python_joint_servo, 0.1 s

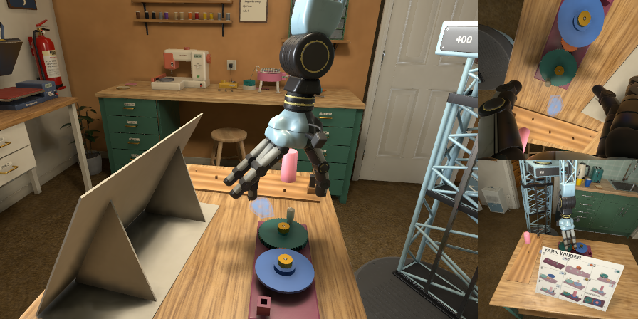R joints 13 53 4 115 5 8 -2, 643 -82 137, 9 5 -99, 97 -23 8, 139, tips 0 -83 177, 30 125 157, 0 79 178, -30 125 157. Torso joints 728. Camera 1010 380 463, -43 -81 -40, -89 46 2
arm.servo_j([0.227, 0.928, 0.068, 1.999, 0.080, 0.136, -0.033])
arm.gripper.move(0.139)
arm.move_thumb(0.000, -0.083, 0.177)
arm.move_index(0.030, 0.125, 0.157)
arm.move_middle(0.000, 0.079, 0.178)
arm.move_ring(-0.030, 0.125, 0.157)
torso.move(0.728)

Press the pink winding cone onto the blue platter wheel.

arm.servo_j([0.378, 0.914, 0.169, 2.062, 0.102, 0.043, -0.045])
arm.gripper.move(0.122)
arm.move_thumb(0.000, -0.075, 0.176)
arm.move_index(0.030, 0.126, 0.157)
arm.move_middle(0.000, 0.069, 0.178)
arm.move_ring(-0.030, 0.124, 0.158)
